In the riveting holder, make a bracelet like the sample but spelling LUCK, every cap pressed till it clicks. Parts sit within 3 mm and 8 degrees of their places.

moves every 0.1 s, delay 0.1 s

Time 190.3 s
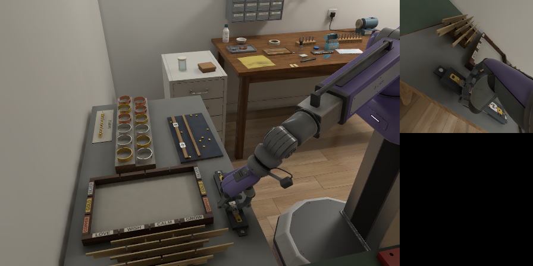C534 R523659391500600500402500479000t518534604i519561604m506534578r492530570l482531562e569604416

Rt500498500i500501500r500500499
Rt500496500i499504501m500501503r500501503l500500502
Rt500495501i499506501l500500504
Rt500496500m500502505l500500505
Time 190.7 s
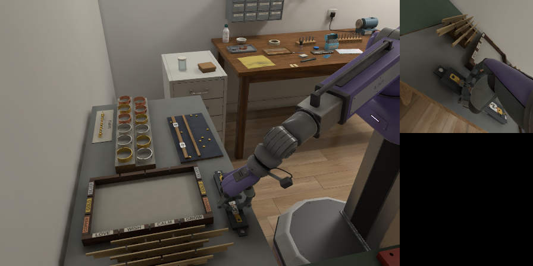C534 R523659391500600500402500479001t517532604i519562604m506534577r492530571l483530562e569604416

Ri499503500m500501503r500501503
Rm500501503r500501503l500501502
Rm500501503l500501502
R501498501r500500502l500501502
R501496501m500501503l500501502
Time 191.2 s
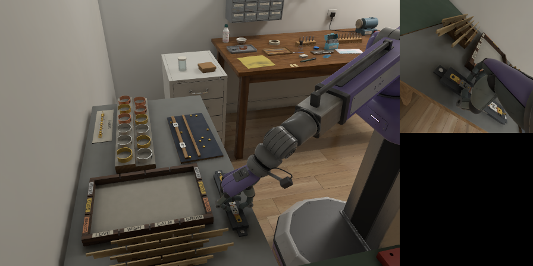C534 R523659391500600500402500479009t518528604i518567605m507536583r492531576l482531567e569604416

R501494501r500500501l500501502
R500492502500501500500l500501502
R498488511500505500500m500500501
R495483522500509500500
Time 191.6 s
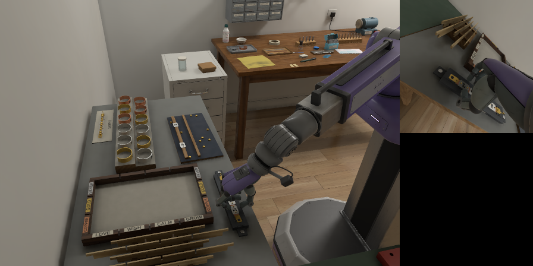C534 R523658391500600500402500479009t518528604i518568605m507536586r492531578l482532569e569602416

R491484538500511500500
R488488550500512500500
R486494557500512500500
R485497558500513500500
